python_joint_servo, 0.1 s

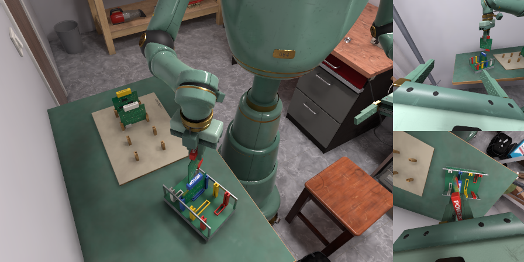R joints 28 23 -31 96 88 -139 102, 426 -212 258, -1 0 -100, 27 96 0, 13. L joints -24 19 15 113 120 -68 95, 341 229 322, 61 -78 -15, -76 -53 -37, 110. Torso joints 625. Base. Camera 820 -164 810, -64 -8 -76, -12 99 0
right.servo_j([0.496, 0.407, -0.550, 1.681, 1.535, -2.421, 1.781])
right.gripper.move(0.013)
left.servo_j([-0.420, 0.336, 0.259, 1.974, 2.097, -1.188, 1.661])
left.gripper.move(0.110)
torso.move(0.625)
base.move(0.000, 0.000, 0.000)

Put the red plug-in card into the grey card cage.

right.servo_j([0.572, 0.289, -0.569, 1.527, 1.426, -2.369, 1.975])
right.gripper.move(0.000)
left.servo_j([-0.419, 0.336, 0.259, 1.973, 2.099, -1.189, 1.660])
